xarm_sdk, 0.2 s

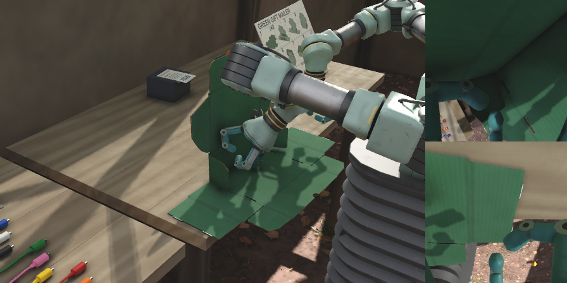R 447 -271 832, -3 -7 -100, -45 -89 8, 84, tips 0 -111 126, 17 9 108, -17 10 108. L 520 74 838, 53 37 -76, -16 -84 -52, 81, tips 0 108 127, 16 -9 108, -16 -10 108. Base. Camera -68 1107 1539, 46 -75 -48, -84 -55 5
right.set_servo_cartesian([447.2, -270.6, 831.5, 175.6, -0.2, -26.9])
right.set_gripper_position(502)
right.move_thumb(0.0, -111.5, 126.3)
right.move_index(16.8, 9.5, 107.9)
right.move_middle(-16.6, 9.8, 108.2)
left.set_servo_cartesian([520.3, 74.1, 837.8, -146.0, -22.7, -25.2])
left.set_gripper_position(487)
left.move_thumb(0.0, 108.2, 127.3)
left.move_index(16.3, -9.5, 108.1)
left.move_middle(-16.2, -9.7, 108.3)
base.move(0.0, 0.0, 0.0)

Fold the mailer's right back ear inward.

right.set_servo_cartesian([421.2, -241.8, 825.1, 177.2, 0.2, -37.9])
right.set_gripper_position(504)
right.move_thumb(0.0, -112.4, 125.5)
right.move_index(16.7, 9.5, 108.0)
right.move_middle(-16.1, 10.0, 108.1)
left.set_servo_cartesian([520.1, 78.0, 827.8, -141.7, -21.3, -26.2])
left.set_gripper_position(498)
left.move_thumb(0.0, 112.4, 125.1)
left.move_index(16.4, -9.7, 108.3)
left.move_middle(-16.6, -9.4, 108.2)
base.move(0.0, 0.1, 0.0)
